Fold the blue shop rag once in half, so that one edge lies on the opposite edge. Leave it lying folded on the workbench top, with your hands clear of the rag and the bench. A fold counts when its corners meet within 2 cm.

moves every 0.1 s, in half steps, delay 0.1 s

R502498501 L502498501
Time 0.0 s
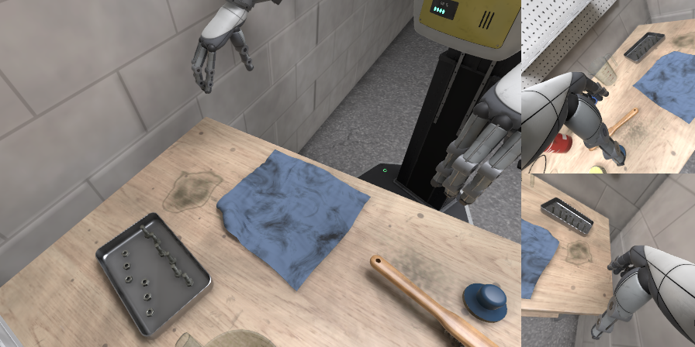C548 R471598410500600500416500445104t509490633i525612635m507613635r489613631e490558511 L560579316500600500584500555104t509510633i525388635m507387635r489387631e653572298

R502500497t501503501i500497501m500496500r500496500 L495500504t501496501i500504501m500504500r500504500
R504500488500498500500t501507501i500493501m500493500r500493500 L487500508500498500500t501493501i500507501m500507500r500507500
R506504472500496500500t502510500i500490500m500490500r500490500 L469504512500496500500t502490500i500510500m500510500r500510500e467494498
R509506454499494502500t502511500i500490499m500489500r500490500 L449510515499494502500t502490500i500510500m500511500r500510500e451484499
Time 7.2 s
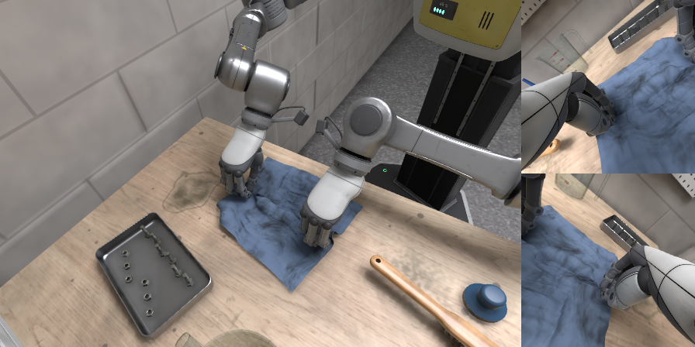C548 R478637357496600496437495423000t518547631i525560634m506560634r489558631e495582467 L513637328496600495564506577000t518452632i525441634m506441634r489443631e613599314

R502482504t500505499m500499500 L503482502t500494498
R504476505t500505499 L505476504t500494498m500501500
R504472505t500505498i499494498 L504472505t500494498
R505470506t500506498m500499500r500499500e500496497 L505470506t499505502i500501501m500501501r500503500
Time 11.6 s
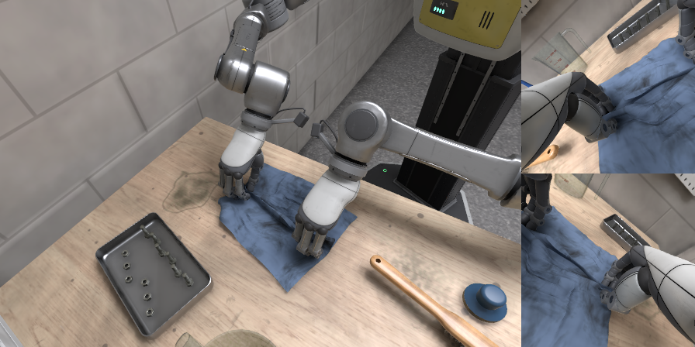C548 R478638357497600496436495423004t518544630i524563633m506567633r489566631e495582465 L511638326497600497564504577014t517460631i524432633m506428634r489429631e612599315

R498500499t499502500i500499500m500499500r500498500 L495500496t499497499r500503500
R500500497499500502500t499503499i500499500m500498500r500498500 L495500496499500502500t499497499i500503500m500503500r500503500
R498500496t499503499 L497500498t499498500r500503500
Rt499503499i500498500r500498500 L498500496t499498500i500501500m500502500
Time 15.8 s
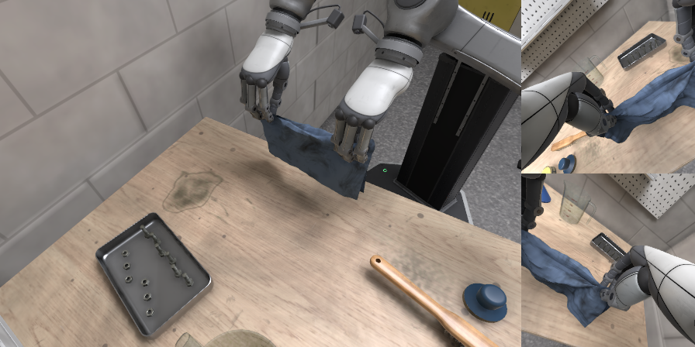C548 R494599375496600496435494424000t518546632i525561635m506561634r489558631e489562480 L528599345496600495566506575000t518454632i524439635m506440634r488443631e610569306

Rt500508497 Lt500492497
Rt500508497 Lt500492497
Rt500508497 Lt500492497
Rt500508497 Lt500492497
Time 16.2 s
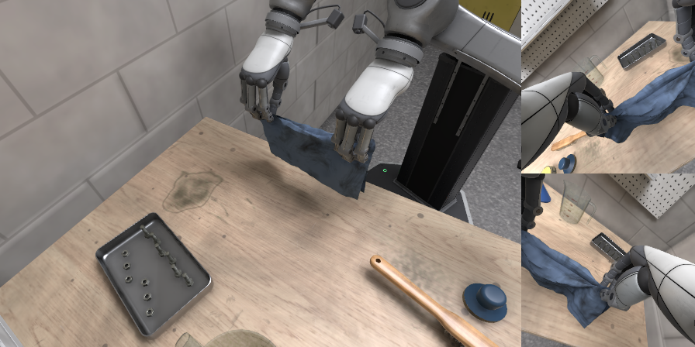C548 R494599375496600496435494424000t518546632i525561635m506561634r489558631e489562480 L528599345496600495566506575000t518454632i524439635m506440634r488443631e610569306

Rt500508497 Lt500492497
Rt500508497 Lt500492497
Rt500508497 Lt500492497
Rt500508497 Lt500492497
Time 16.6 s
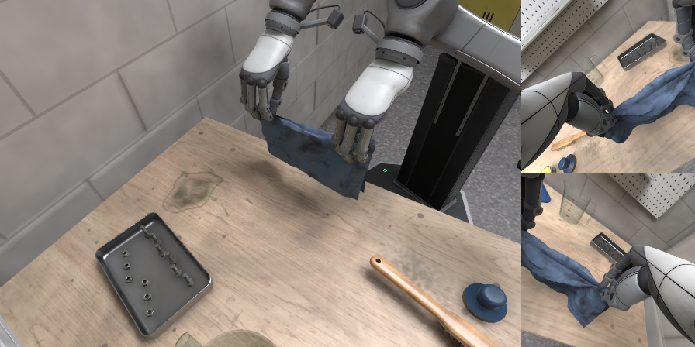C548 R494599375496600496435494424000t518546632i525561635m506561634r489558631e489562480 L528599345496600495566506575000t518454632i524439635m506440634r488443631e610569306

Rt500508497 Lt500492497
Rt500508497 Lt500492497
Rt500508497 Lt500492497
Rt500508497 Lt500492497
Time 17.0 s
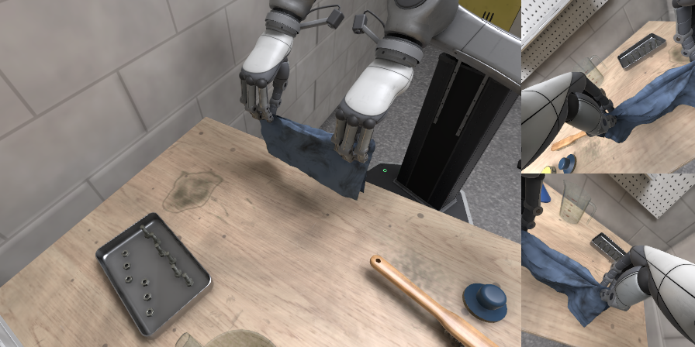C548 R494599375496600496435494424000t518546632i525561635m506561634r489558631e489562480 L528599345496600495566506575000t518454632i524439635m506440634r488443631e610569306

Rt500508497 Lt500492497
Rt500508497 Lt500492497
Rt500508497 Lt500492497
Rt500508497 Lt500492497
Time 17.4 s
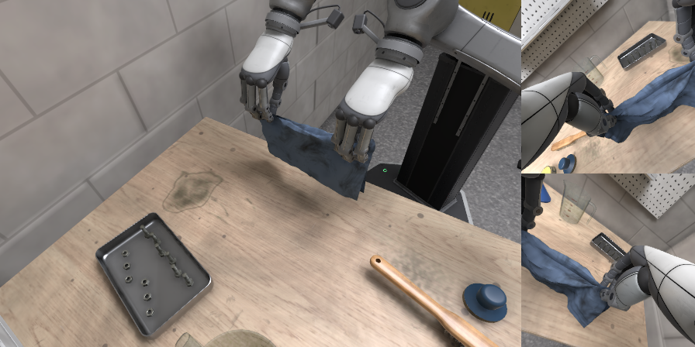C548 R494599375496600496435494424000t518546632i525561635m506561634r489558631e489562480 L528599345496600495566506575000t518454632i524439635m506440634r488443631e610569306

Rt500508497 Lt500492497
Rt500508497 Lt500492497
Rt500508497 Lt500492497
Rt500508497 Lt500492497
Rt500508497 Lt500492497
R497508498t500508497 L498510496t500492497e504496498
R492524491t500508497 L494524491t500492497e509488494
R485546484t500508497 L487544481t500492497e511498495
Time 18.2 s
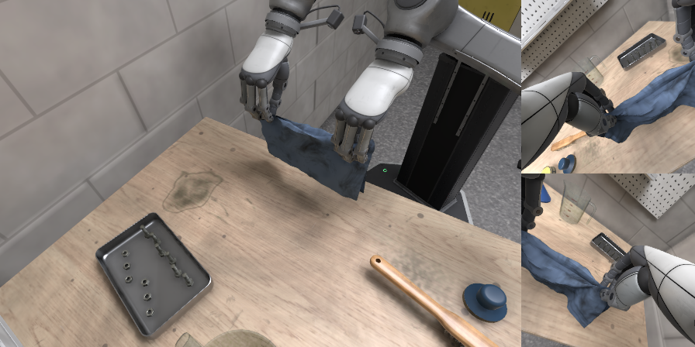C548 R494600375496600496435494424000t518546632i525561635m506561634r489558631e489562480 L528600345496600495566506575000t518454632i524439635m506440634r488443631e610568306

R479562477t500508497 L480560473t500492497e512520497
R470566470499502502500t500508497 L473564465t500492497e510532500
R464560461t500508497 L468560459t500492497e505534504
R459552455t500508497 L462552454t500492497e502528504
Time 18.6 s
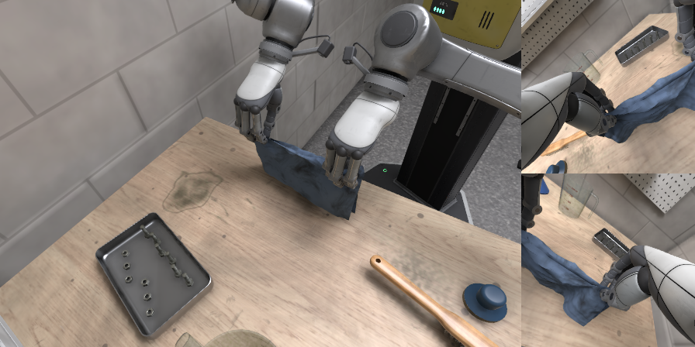C548 R489612370496600496435494425000t518546632i525561635m506561634r489558631e490569477 L524612340497600495566506575000t518454632i524439635m506440634r488443631e612570305

R457546451t500508497 L458548449t500492497e497532508
R455542450t500508497 L456544448t500492497e496534509
R454542448t500508497 L456542445t500492497
R457540451t500508497 L458540449t500492497
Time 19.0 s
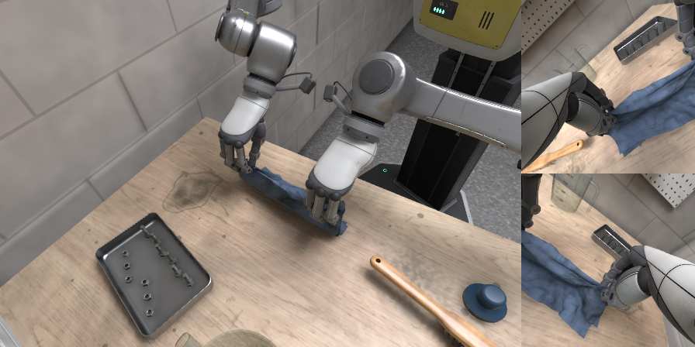C548 R480623359496600496434495425000t518546632i525561635m506561634r489558631e493574468 L515622329497600496566505575000t518454632i524439635m506440634r488443631e612576307

R460540456t500508497 L462540454t500492497
R466534462t500508497 L467536461t500492497
R473528470t500508497 L474532468t500492497
R480520480t500508497 L484522478t500492497
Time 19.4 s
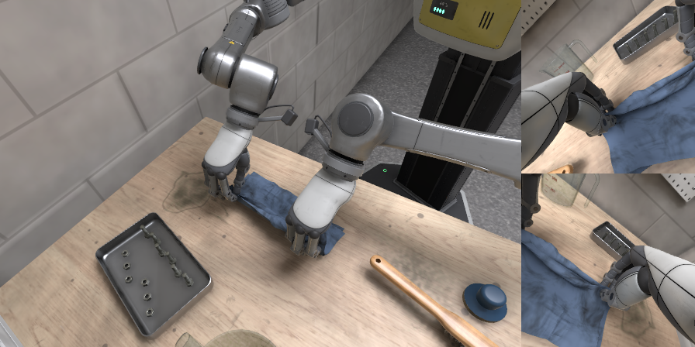C548 R470632349496600496434495425000t518546632i525561635m506561634r489558631e497578456 L505632318497600496566505575000t518454632i524439635m506440634r488443631e609581309

R488512489t500508497 L491512488t500492497
R495504496t500508497 L495504496t500492497
Rt500508497 Lt500492497
Rt500508497 Lt500492497
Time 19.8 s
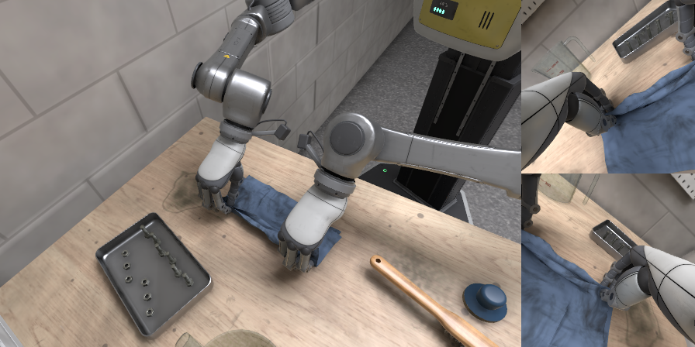C548 R468635346496600496434494425000t518546632i525561635m506561634r489558631e499579454 L503635316497600495566506575000t518454632i525439635m506440634r488443631e608582310

Rt500508497 Lt500492497
R500496503t500507497 Lt500492497
R499496502t500506498i499495498 L500496500499500502500t500494498m500501500r500499500
R499496502496500502500t500506498e504512495 L500496500498500503500t499500500i500503499m500499500r500496500
R498498499495500504500t500504499i499496499m500499500r499501500 L498498499496500505500t498508502i500498500m500496501r500493500
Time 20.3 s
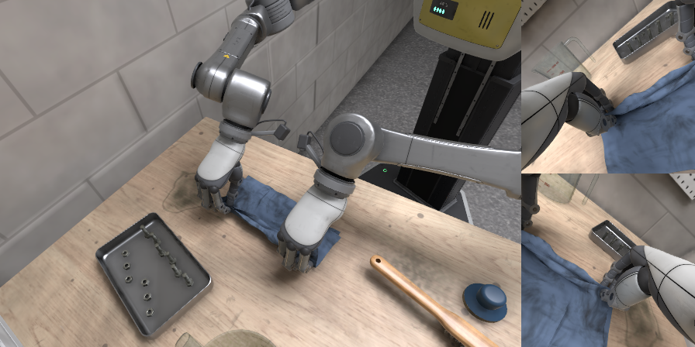C548 R468635346495600494434493425000t518545632i525561635m506561634r489558631e499579455 L503635315495600495566507575000t518454632i525439635m506440634r488442631e608583310

R497500498495500504500t499499501i500499500m500501501r499503500 L497498498495500504500i500499500m500498501r500495500
R495498494495500504500t498491502i500505501m500505501r500508500 L495498494495500504500t498510502i500494501m500495501r500494500
R492498491t499493502i500502501m500501501r500504500 L492498491495500504500t499503501i500498501m500499501r500498500
R488498486496500505500t498491501i500505500m500504500r500505500 L486498485496500505500t499504500i500496500m500496500r500496500e490494503
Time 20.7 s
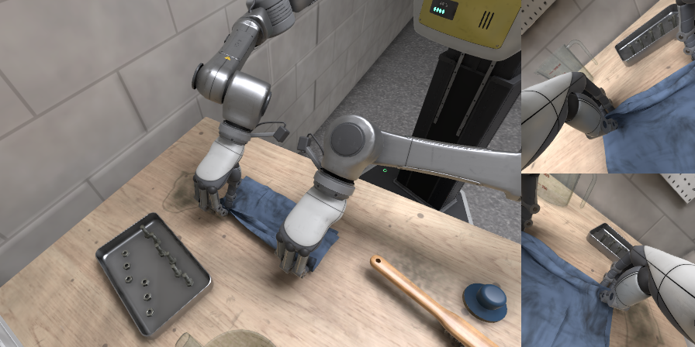C548 R466635344493599492435489425007t517541634i525563635m506564635r489563631e499580455 L502635314493599492565511575011t516463635i525436635m506436635r488436631e608583310

R483498480496500505500t499492500i500505500m500505500r500506500 L481498479496500505500t499505500i500495500m500495500r500495500e486496505
R481498476t499494500 L479498475
R481496476 L479498475
R482494477 L481496479
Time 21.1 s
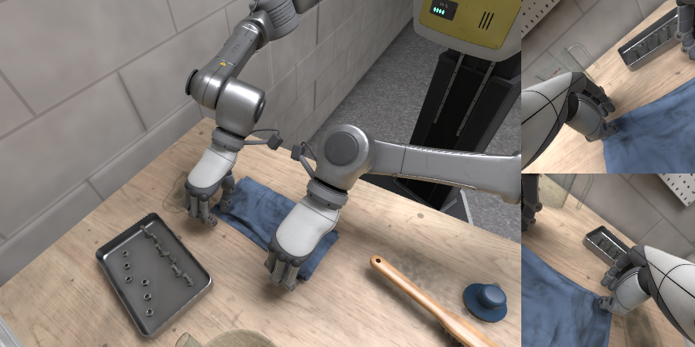C548 R462635339491599490435487425020t515532634i525569635m506569635r489570631e501580450 L497635309491599490565514575021t515468635i525431636m506431635r488431631e607583311

R483494483499500502500t500501500 L483494483t500499500i500501500m500501500
R488480489t500499500i500501500m500501500r500501500 L490480490t500501500i500499500m500499500r500499500
R496462499500500500500t500501500i501500500m500500499r500499500 L498460496500500500500t500499500i500501500m500501500r501500500
R505438516501500498500t499497500i500503500m500503500r500503500 L512438507501500498500t500503500i500497500m500497500r500497500
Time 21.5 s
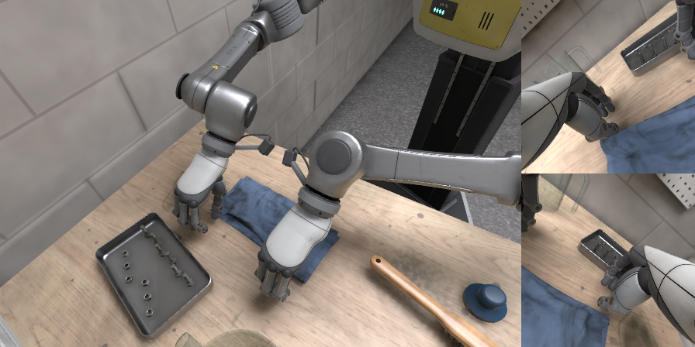C548 R459633335491599490435487425021t515532634i525570636m506570635r489570631e503578444 L494633305491599490565514575022t515468635i525430636m506431635r488430631e604582312

R512420531502500497500t499493500i500507500m500507500r500506500 L528420516502500497500t499506500i500494500m500493500r500494500e509456484
R517414547504500495500t498490500i500510500m500510501r500510500 L542416524504500495500t499509499i500490500m500490500r500491500e520452480
R525420561505500496500t498489500i500511500m500511500r500511500 L553420532505500496500t498511499i500489500m500489500r500489500e525456479
R527432567505500496500i500507500m500507500 L560434537506500495500e526464482
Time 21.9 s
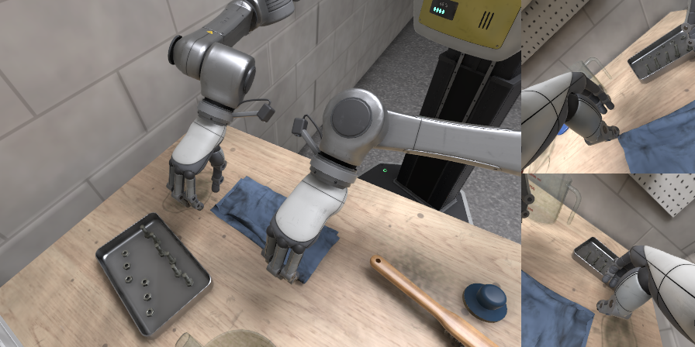C548 R462615344493599492435490425041t514522635i525579636m506580636r489580631e497569454 L502615309493599493565510575040t514477634i525421636m506421635r489421631e610571307

R529442569504500495500 L562442538505500494500e530468483
R525456558504500495500r500501500 L552456534
R518472543505500496500 L537472524502500497500
R511484523 L521486513
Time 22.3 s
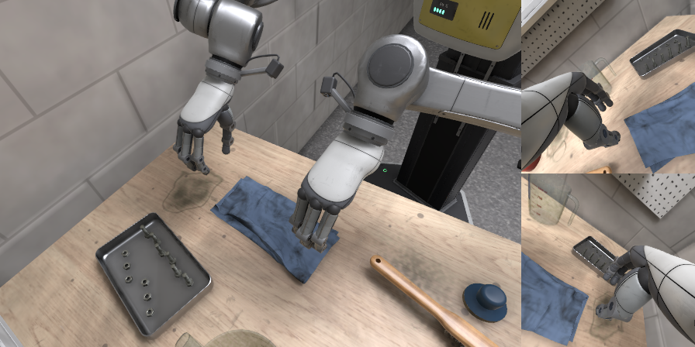C548 R467606356495600495434493425048t513518634i525583636m506583635r489584631e492565464 L513606316495600495566507575048t513481634i525417636m506417635r489416631e615566303

R503494510 L509494504
L503498502
hold
hold
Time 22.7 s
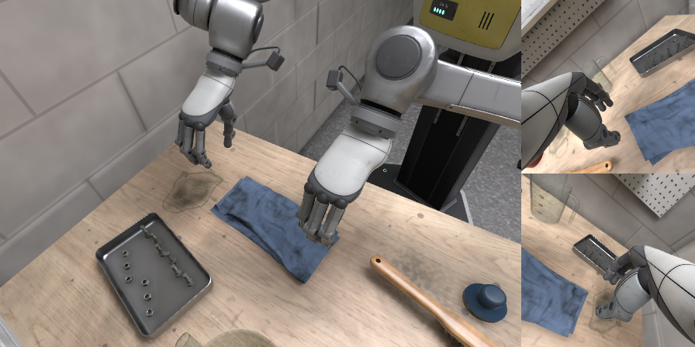C548 R467606356496600496434494425048t513518634i525583636m506583635r489584631e492565465 L514606316496600495566506575048t513481634i525417636m506417635r489416631e616566303

hold
R503498502
R503498502
R503498502
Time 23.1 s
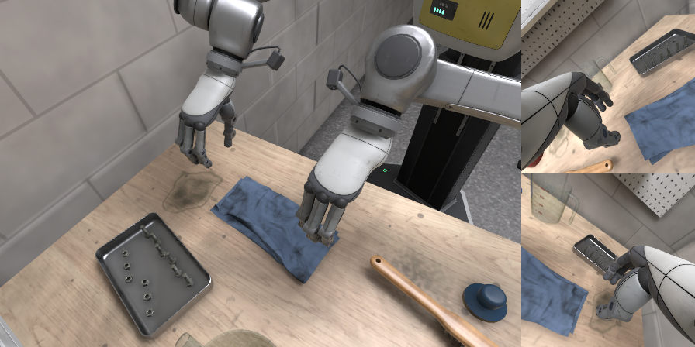C548 R467606357496600496434494425048t513518634i525583636m506583635r489584631e492565465 L514605316496600495566506575048t513481634i525417636m506417635r489416631e616566303

hold
hold
hold
hold
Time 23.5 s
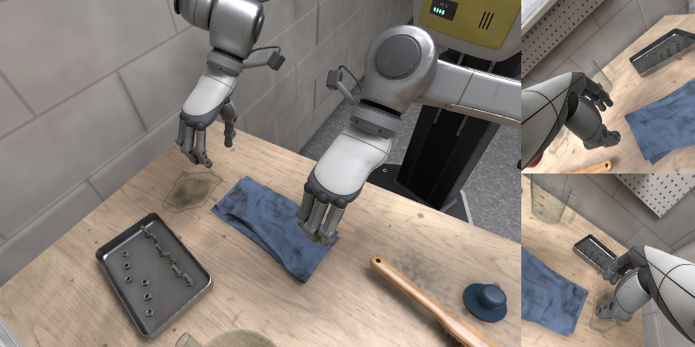C548 R467606357496600496434494425048t513518634i525583636m506583635r489584631e492565465 L514606316496600495566506575048t513481634i525417636m506417635r489416631e616566303

done
